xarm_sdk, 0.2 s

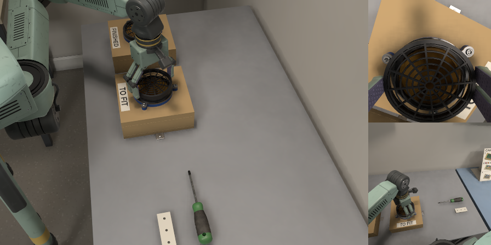R 546 -27 108, 1 0 -100, -100 5 -1, 108. Base. Camera 123 -688 873, 40 50 -77, 78 -63 0
arm.set_servo_cartesian([545.7, -27.1, 108.2, -179.6, 0.0, -92.9])
arm.set_gripper_position(762)
base.move(0.0, 0.0, 0.0)

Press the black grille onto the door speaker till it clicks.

arm.set_servo_cartesian([546.1, -26.8, 106.7, -180.0, 0.0, -92.9])
arm.set_gripper_position(694)
base.move(-0.1, 0.0, 0.0)
